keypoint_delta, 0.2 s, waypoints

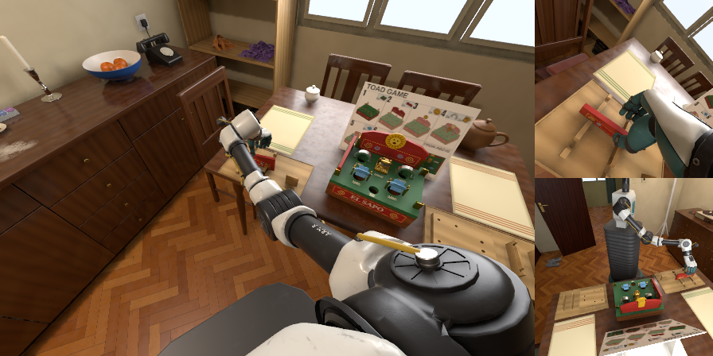R -37 585 642, 0 100 0, 32 0 95, 36, tips 15 21 124, 21 72 125, 4 73 125, -12 73 121, -27 75 110. Base. Head -30 48. Camera 684, 1 77 64, 100 -2 0

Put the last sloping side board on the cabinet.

R501503501499499500499499500t500500500l500500500 B500500500 E501500
